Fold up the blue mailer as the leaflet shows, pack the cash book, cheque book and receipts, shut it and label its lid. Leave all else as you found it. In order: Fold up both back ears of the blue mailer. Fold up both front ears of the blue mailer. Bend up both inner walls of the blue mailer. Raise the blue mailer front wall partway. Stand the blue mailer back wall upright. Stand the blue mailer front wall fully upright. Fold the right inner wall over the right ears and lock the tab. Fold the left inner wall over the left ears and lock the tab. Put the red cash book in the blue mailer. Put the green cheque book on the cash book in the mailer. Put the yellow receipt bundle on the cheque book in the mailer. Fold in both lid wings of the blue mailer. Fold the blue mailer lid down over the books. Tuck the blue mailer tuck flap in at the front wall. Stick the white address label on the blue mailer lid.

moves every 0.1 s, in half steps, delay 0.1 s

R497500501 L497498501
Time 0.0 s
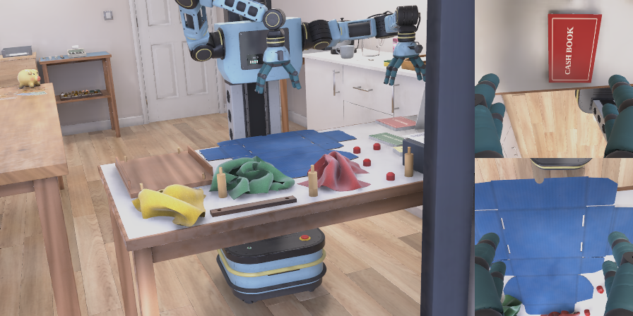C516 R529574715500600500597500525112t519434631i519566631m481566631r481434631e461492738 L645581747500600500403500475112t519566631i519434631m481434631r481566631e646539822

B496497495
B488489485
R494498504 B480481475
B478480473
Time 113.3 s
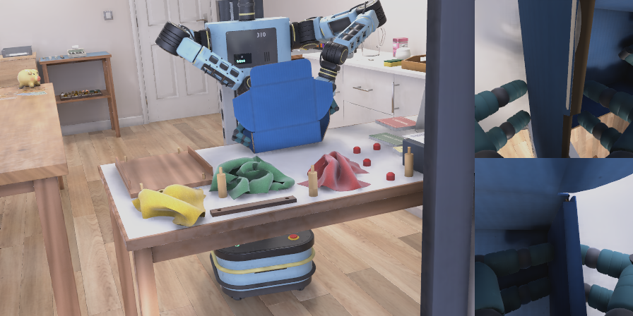C516 R505618687498579439402486485004t519494606i519514607m481511606r481491603e444530728 L559601714467594494408466483050t518533617i519467616m481467616r481533616e620523775

L574442513508498460500
L569426513503498479500
L561418511501500498500
L542436509
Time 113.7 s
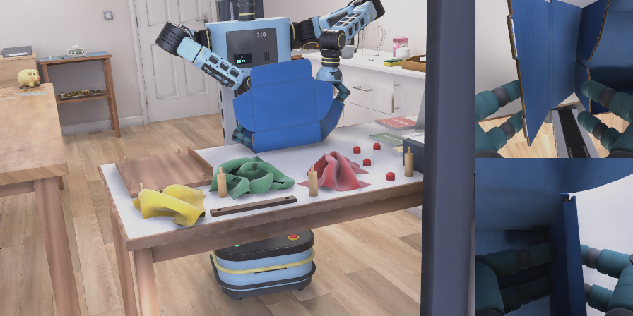C516 R505618687498579439402486485004t519494606i519514607m481511606r481491603e444530728 L571592716489599498402488481050t518533617i519467616m481467616r481533616e620518778

L522462504500500504500
hold
L500494500
hold
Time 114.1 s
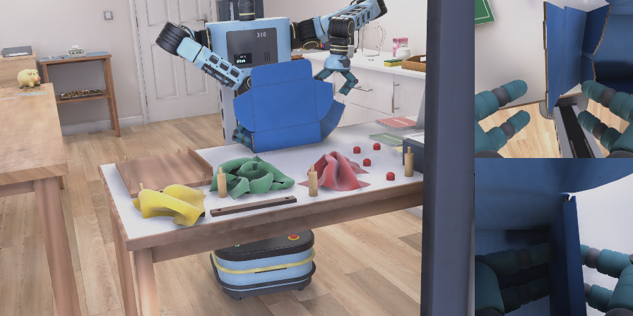C516 R505618687498579439402486485004t519494606i519514607m481511606r481491603e444530728 L576584717486599497403486482050t518533617i519467616m481467616r481533616e623518783

hold
R497512501495500502500 L532506511499500506500
R497512501495500506500 L562514519496498513500
R499512502493500510500 L581530525494498522500
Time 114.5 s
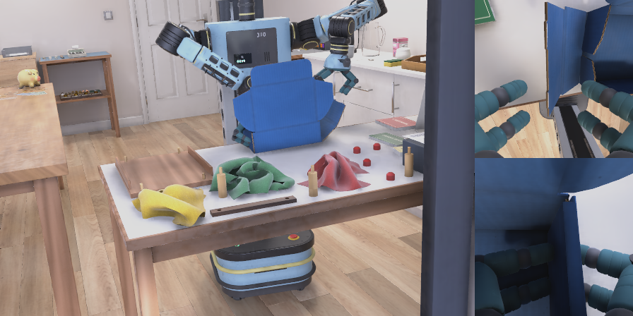C516 R505618687498579439402485485004t519494606i519514607m481511606r481491603e444530728 L577584717485599497403485481050t518533617i519467616m481467616r481533616e624518784

R499512502495498511500e515518496 L577546524494498526500
R499512502494498508500 L557566516495498529500
L535578510496500527500
L513582504495500524500
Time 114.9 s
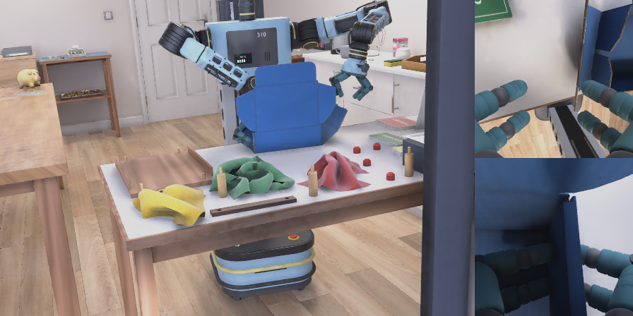C516 R505618687493578438403480485004t519494606i519514607m481511606r481491603e447530728 L589591721472596494406471481050t518533617i519467616m481467616r481533616e631527795

L501576503494500522500
L496552500
L496528500
hold
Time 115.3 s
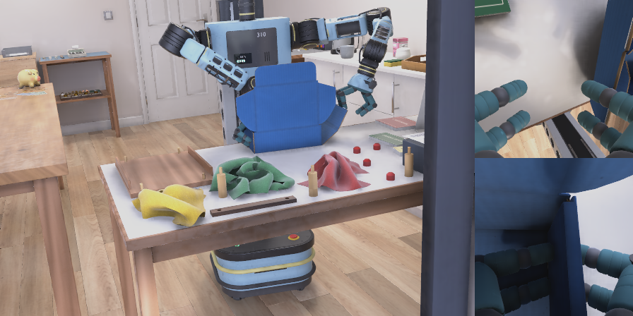C516 R505618687493578438403479485004t519494606i519514608m481511606r481491603e447531728 L590603721460591492411459482050t518533617i519467616m481467616r481533616e633533797

hold
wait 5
L496498500
hold
hold
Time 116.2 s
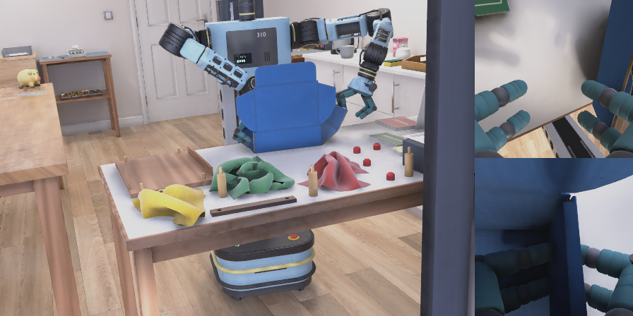C516 R505618687493578438403479485004t519494606i519514608m481511606r481491603e447531728 L590604721459591492411458482050t518533617i519467616m481467616r481533616e633533797

hold
L500500500
L496500498499500502500
R497512501495500502500 L482498496498500508500
L464496492497500516500
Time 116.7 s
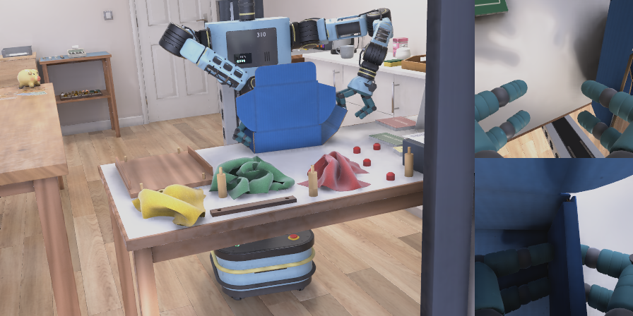C516 R505618687493578438403479485004t519494606i519514608m481511606r481491603e447531728 L590604721458591491411458482050t518533617i519467616m481467616r481533616e633533796

R497512501496500503500 L448494488497500521500
L437494488495500524500
L429498486494500531500
L421506484493500539500
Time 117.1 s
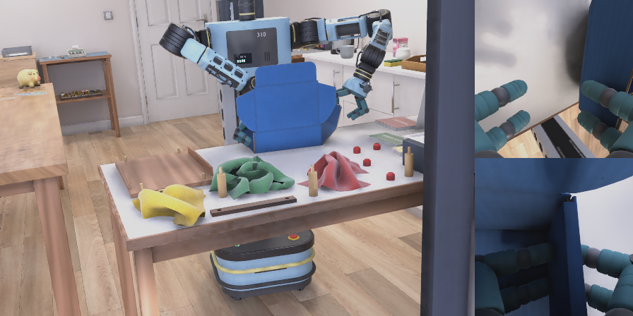C516 R505618687492578438404478485004t519494606i519514608m481511606r481491603e447531728 L582603719448585490417447483050t518533617i519467616m481467616r481533616e633534795

L417510485491500542500r500501500
L415512484491500542500
L417510485493500534500
L421508484495500524500
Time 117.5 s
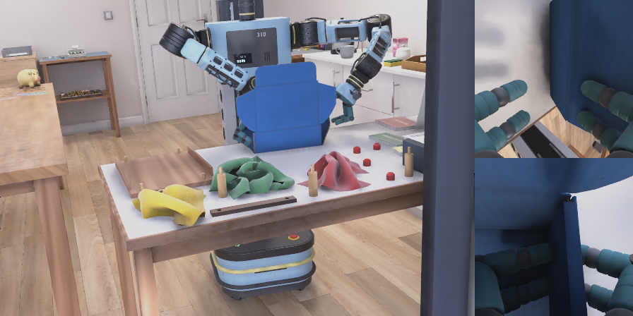C516 R505618687492578438404478485004t519494606i519514608m481511606r481491603e447531728 L568604716431571487431429487050t518533616i519467616m481467616r481533616e632539792

L431502487498498510500
L439498489499498497500
L447494490502500486500t500501501i500499501e478468458
L453494491505500476500e472458451
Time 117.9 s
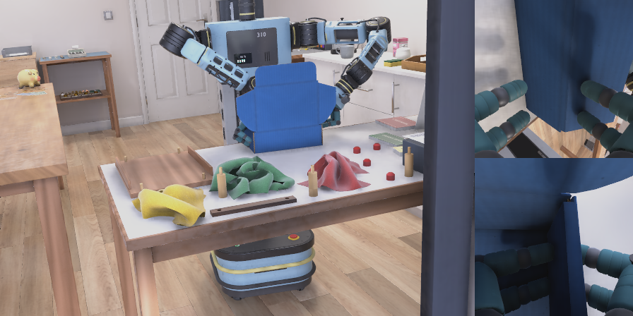C516 R505618687492578438404478485004t519494606i519514608m481511606r481491603e447531728 L557605714427567486435425487050t518533616i519467616m481467616r481533616e630541787

L468496493504500478500
hold
hold
hold
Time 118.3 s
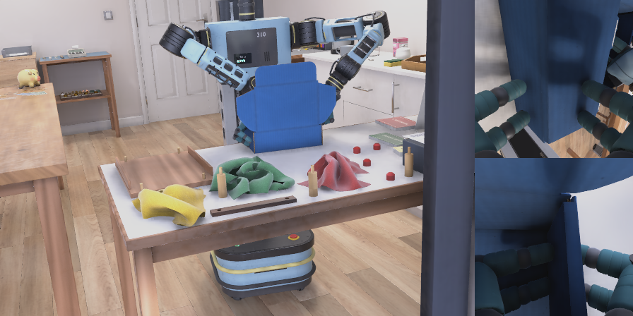C516 R505618687492578438404478485004t519494606i519514608m481511606r481491603e447531728 L552604713434574487427433486052t518534617i519466617m481467616r481533616e626535781

hold
hold
L494504495499496488500t500490492i500510492m500510493r500490493
L494508488496492476500
L495512482490488464500t500490494i500510494m500509494r500490494e475456473
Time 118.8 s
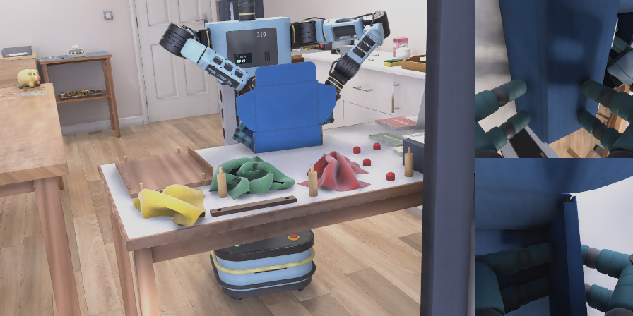C516 R505618687492578438404478485004t519494606i519514608m481511606r481491603e447531728 L552604713435575486426434485048t519532616i519468616m481469615r481532615e626535780

L498514477486486460500t500499501i500503500m500504499r500495499e472456471
L499514473480484457500m500501501e470462470
L501514470479484457500e472470471
L502514468475484455500r500499501e466482464
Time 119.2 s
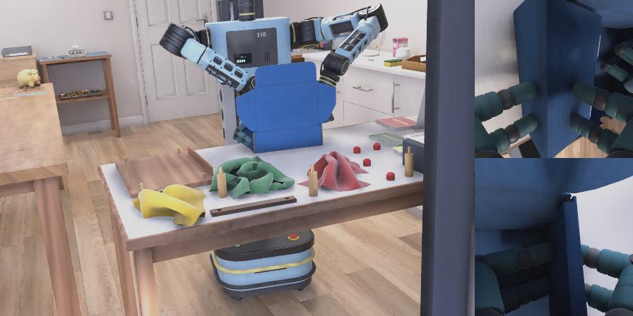C516 R505618687492578438404478485004t519494606i519514608m481511606r481491603e447531728 L552607710453586477415449483032t519525612i519476611m481476610r481525611e622528776

L505516467474486452500e467494462
L507516468472488451500e468512460
L508516469472490451500e466514459
L508518469470490450500t500499498i500502498m500503498r500497498
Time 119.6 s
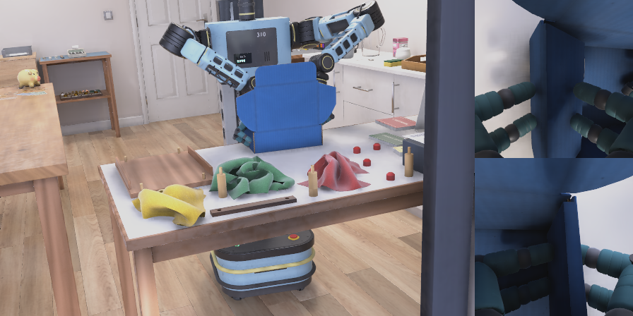C516 R505618687492578438404478485004t519494606i519514608m481511606r481491603e447531728 L554609705479590463406471482033t519525612i519476612m481475611r481525612e617526771

L508520469470492452500
L507522470471496458500t500499498i500502498
L505520476477498465500t500497497i500504497m500504497r500496497
L503516484484500477500t500497497i500504497m500504497r500496497
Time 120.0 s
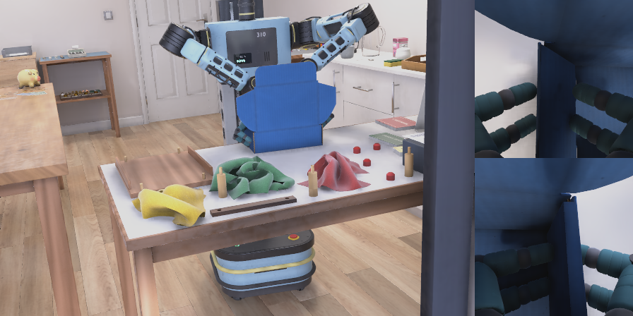C516 R505618687492578438404478485004t519494606i519514608m481511606r481491603e447531728 L556612699504586448402493481031t519524610i519477610m481477610r481523610e610528764

Lt500499500i500500499m500500499r500499500
Lt500500501m500499501r500501501
Li500498501r500501502
Lm500499501
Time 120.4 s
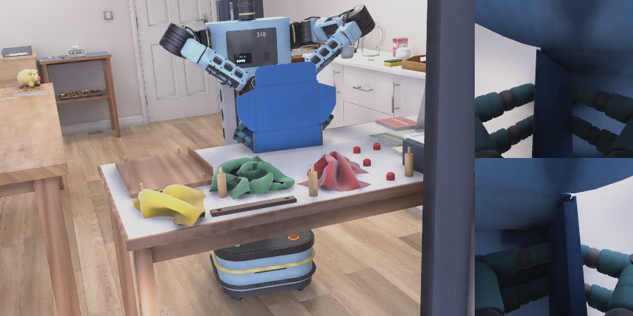C516 R505618687492578438404478485004t519494606i519514608m481511606r481491603e447531728 L557614697512581443402501481028t519522609i519479608m481479608r481522608e606529761

hold
L503502499499500497500t500495500i500505500m500505500
L505504498495500496500
L509506495494500495500t500495500i500505500m500505500
L509508495t500495500i500499500m500499500
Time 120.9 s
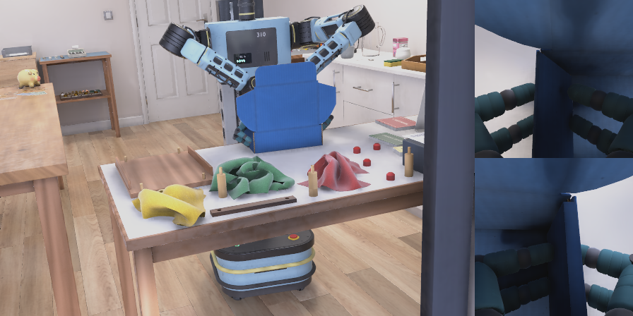C516 R505618687492578438404478485004t519494606i519514608m481511606r481491603e447531728 L557614697513580442402502481023t519519609i519480609m481480609r481523609e606529760

L510506498496500498500t500495500r500499500
L510504498497500501500t500495500r500499500
L510500502498500504500t500500499i500501500m500501500
L510498507498500508500t500495495i500511494m500511494r500489494
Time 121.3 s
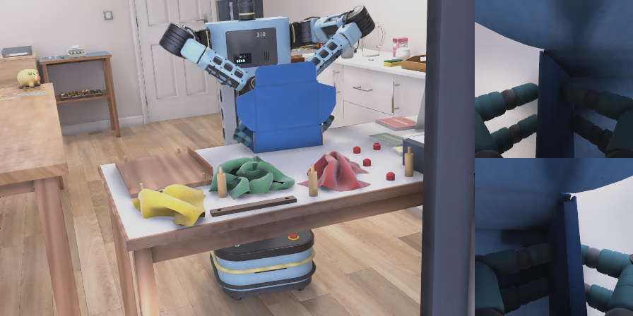C516 R505618687492578438404478485004t519494606i519514608m481511606r481491603e447531728 L558614697514579440402503481018t519514610i519479609m481480609r481524609e607530761

Ri500486489m500490492 L509496509498500510500t500489491i500519487m500519487r500481488
L507496508497500512500t500485488i500521482m500521482r500475481
L505494504497500512500t500487490i500517486m500517486r500479484
L503492504496500513500i500514488m500515487r500484487
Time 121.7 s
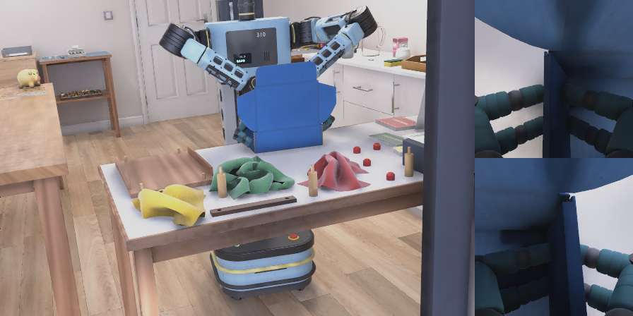C516 R505618687492578438404478484004t518494606i519514607m481511606r481491603e447531728 L558614698510579440402498481008t519512607i519487606m481487606r481518607e609530762

Lr500485489
Li500513489
L502494501496500505500
hold
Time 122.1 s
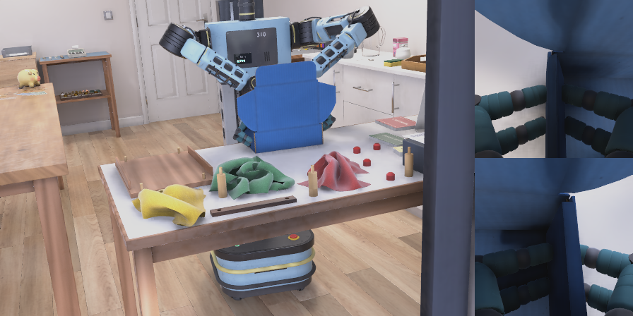C516 R505618687493578438404478484004t518493606i519514607m481511606r481490603e447531728 L559614698507579439402493480006t519511607i519489605m481488606r481516607e611530764

hold
hold
L502502501499500493500t500491492i500509493m500512491r500489491
L503508499501500485500t500493495i500505497m500508495r500494495
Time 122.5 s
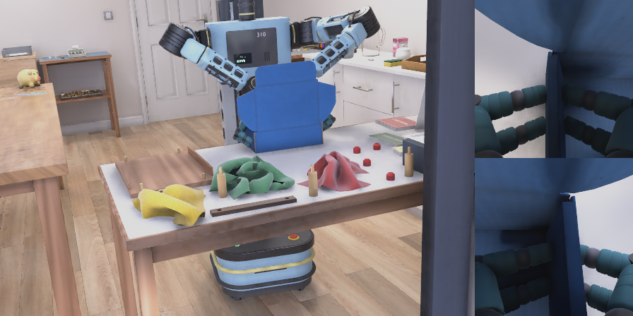C516 R505618687493578438404479484004t518493606i519514607m481511606r481490603e447531728 L559614698506579439402493481006t519511607i519489605m481488606r481516607e612530764

L502512501501500485500t500495497i500502499m500505497r500497497
L500510500t500497497i500501499m500502498r500498498
L500508500500498491500t500498498i500500499m500501500r500499499
L502506501500498491500i500499500m500499500r500500499
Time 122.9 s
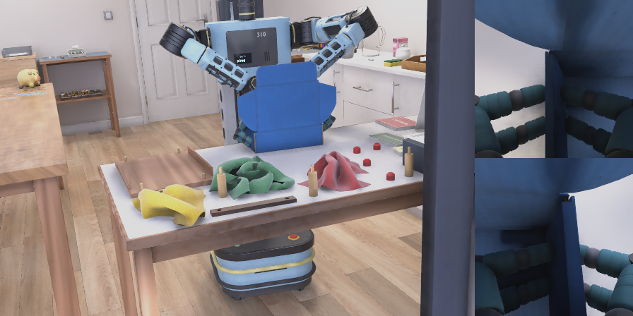C516 R505618687493578437404478484004t518493606i519514607m481511606r481490603e447531728 L559614698511580440402500481008t519512607i519487606m481487606r481517607e609530763

L502502501500498487500t500498499r500501500e478494485
L502496501500500482500i500499501m500499500
L502494501501500480500t500497499i500501500m500501500r500498500
L500494500500500482500i500502500r500498500
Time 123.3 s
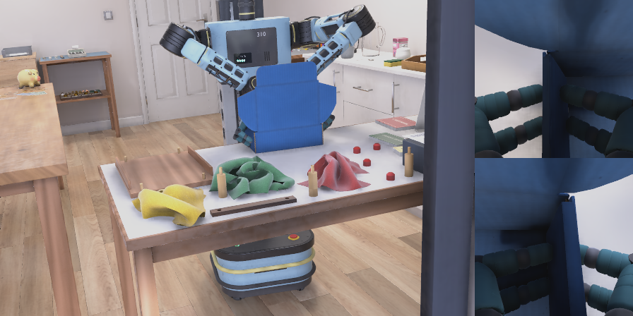C516 R505618687493578437404478484004t518493606i519514607m481511606r481490603e447531728 L559614698517579441402507481010t519512607i519485607m481486607r481519607e607529761

L500496500500500487500
L500496500t500499500r500498500
hold
hold
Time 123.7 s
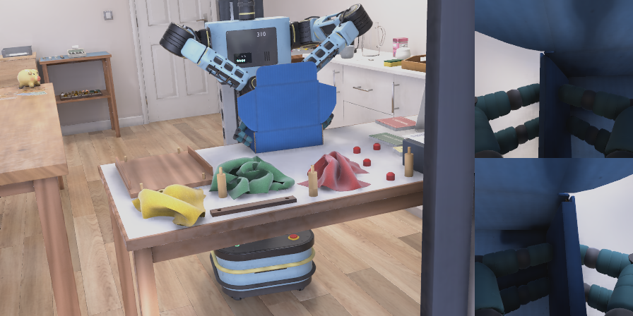C516 R505618687493578438404478484004t518493606i519514607m481511606r481490603e448531728 L559614698522578442403514481010t519511608i519485608m481487607r481519608e603528759

hold
Lt500495497i500508494m500506496r500492496
L500498500499500502500t500490493i500516488m500513490r500484490
L500498500498500510500t500487489i500520481m500517484r500479484
L498498499496500522500t500489490i500517484m500514487r500483487
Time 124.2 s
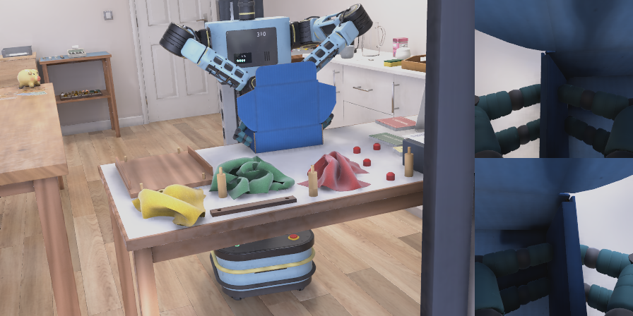C516 R505618687493578438404478484004t518493606i519514607m481511606r481490603e447531728 L559614698522578441403513481006t519510607i519487607m481490605r481516607e603528759

L497496501493500532500i500516486m500513489r500485488
L497496501494500537500t500488490i500516486m500514488r500485488
L497496501493500528500
Li500514487
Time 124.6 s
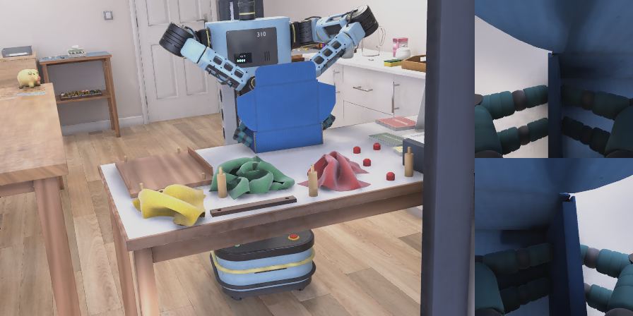C516 R505618687493578438404479484004t518493606i519514607m481511606r481490603e447531728 L559614698509579439402496481004t519510607i519490605m481490604r481513606e610529763

hold
Lt500487488i500513489
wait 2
L497504501499496502500t500489491i500510492m500512491r500491492
L497510501500496500500t500492493i500506496m500508495r500495496
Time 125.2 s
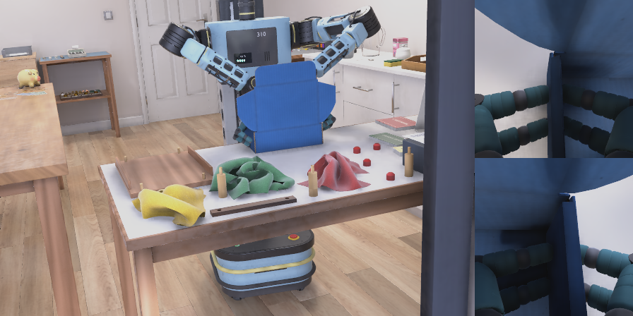C516 R505618687493578438404479484004t518493606i519514607m481511606r481490603e447531728 L559613698505579438402493482004t518511608i519491605m481490604r481512607e612530765

L499516502501496498500t500494495i500503498m500505497r500499498
L497518501500496496500t500495496i500501499m500503499r500500499
L497522501502498492500t500496497i500500501m500502500r500501500
L500526500502498490500t500496498i500499501m500501501r500502501
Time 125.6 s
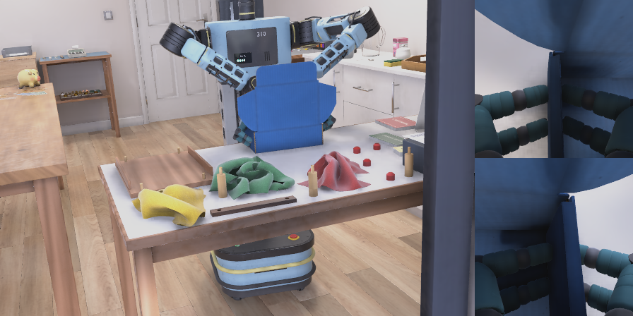C516 R505618687493578437404478484004t518493606i519514607m481511606r481490603e447531728 L559614698507578438402494482005t518511607i519490606m481489604r481514607e611531764

L500528500504498487500t500497499i500501500m500501501r500500499e471508477
L500528500503496484500t500498500i500501499m500500501e469506476
L500526500501498480500t500497500i500502499m500502501r500498499e466506475
L499524497499498479500r500499500
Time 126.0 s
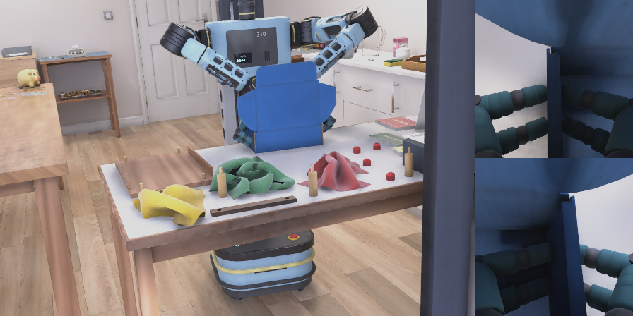C516 R505618687493578437404478484004t518493606i519514607m481511606r481490603e447531728 L559616698511580441402500482006t519510607i519488606m481488605r481515606e609530762

L499522497497498479500
L499522497498496477500m500501500
L499522497497496479500i500502500
L499522497497496479500
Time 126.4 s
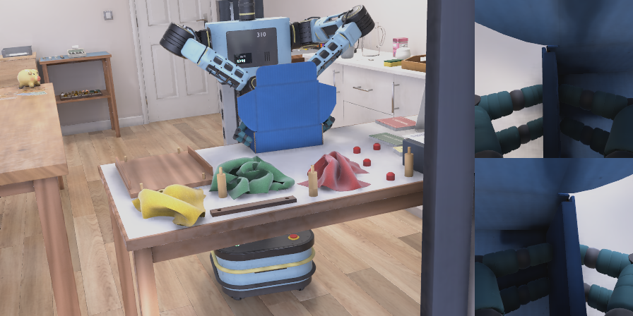C516 R505618687493578437404478484004t518493606i519514607m481511606r481490603e447531728 L560616698516580443402507483005t519509607i519488606m481490606r481514606e605529760

hold
hold
Lt500499500
hold
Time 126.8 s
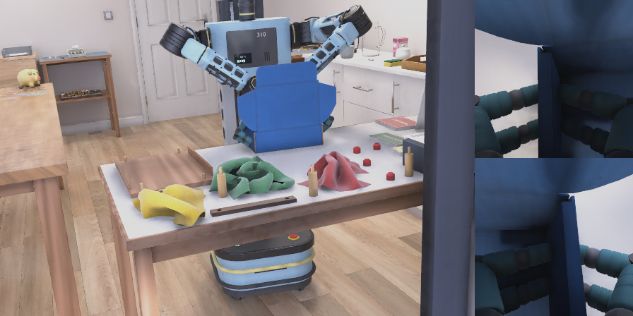C516 R505618687493578437404478484004t518493606i519514607m481511606r481490603e447531728 L560616698522580444403515483005t519508607i519487607m481490606r481514606e603529758

hold
hold
L500512500490498506500i500502499m500499501r500501501
L500504500488498516500r500502501
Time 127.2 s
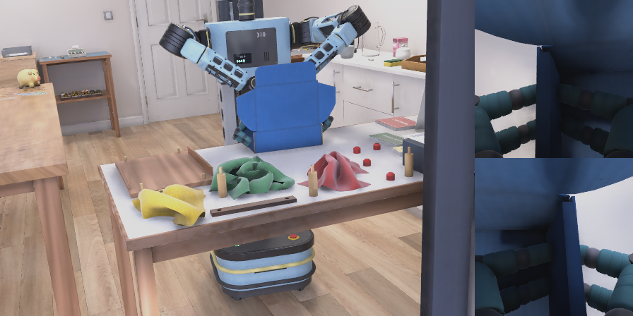C516 R505618687492578437404478485004t518493606i519514607m481511606r481490603e447531728 L559616698524580445403516482006t519508607i519486608m481489606r481514606e602529758

L501498498486498524500t500500501i500501499m500499501r500503501
L501494498487500523500i500501500
L501498498490500517500
L500506500492502512500t500500499r500501501
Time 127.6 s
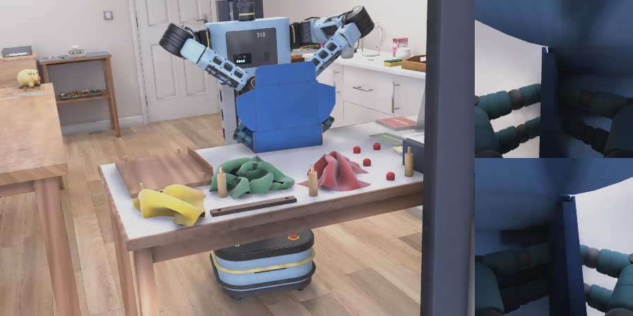C516 R505618687492578438404478485004t518493606i519514607m481511606r481490603e447531728 L559616698516580442402504480007t519509609i519486608m481488608r481516607e606530761

L500514500
L502520501i500500501
L502522501i500499500m500500499
L503526499499500497500
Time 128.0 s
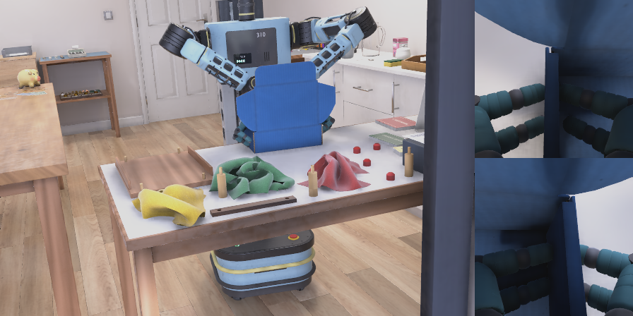C516 R505618687492578437404478485004t518493606i519514607m481511606r481490603e447531728 L559616698511579440402499480008t519510608i519486608m481487608r481517608e609531762

Li500500499m500499500
hold
Li500501500m500501500
hold
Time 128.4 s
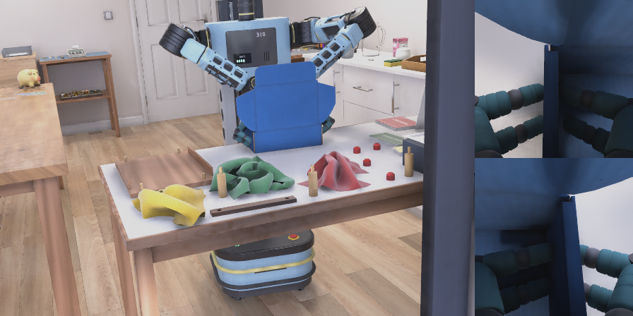C516 R505618687492578437404478485004t518493606i519514607m481511606r481490603e447531728 L558616698511581443402500480008t519510608i519486608m481486608r481517608e608531762

L505520498490500498500
hold
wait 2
L505522498493500488500t500498499i500503498m500503498r500498498
L505522498495500478500t500495497i500507495m500507496r500494496
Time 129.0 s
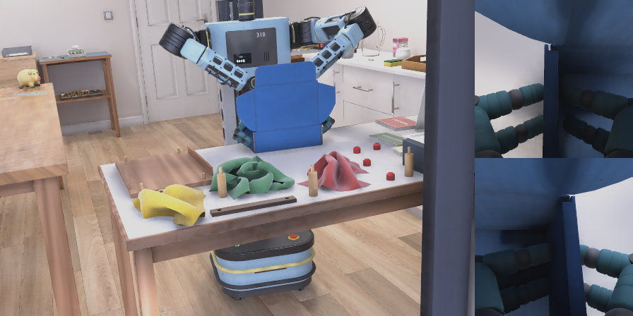C516 R505618687492578437404478485004t518493606i519514607m481511606r481490603e447531728 L558616698511581443402499480008t519510608i519486608m481486608r481517608e608531762

L505520498497502470500t500494496i500510493m500510494r500491494
L505520498495502469500t500494496e455506470
L504520497494500475500t500493496i500509494m500508495r500495498
hold
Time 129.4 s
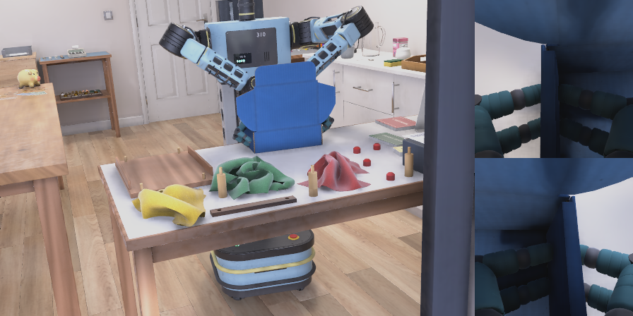C516 R505618687492578437404478485004t518493606i519514607m481511606r481490603e447531728 L559617698519581445402511482004t519509608i519488607m481491607r481512605e604530759

hold
hold
hold
R498508499497500501500 L501510498495500496500
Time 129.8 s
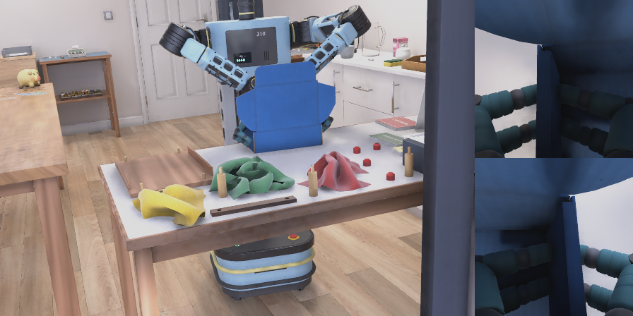C516 R505618687492578437404478485004t518493606i519514607m481511606r481490603e448531728 L559617699523581445403515482004t519508607i519488608m481491607r481511605e602529758

R499504497500500500500 L498502499500500500500
R502502492500498500500 L501500494
R504502482498496499500 L502500487497498501500
R507502470498494499500 L505500480496496498500
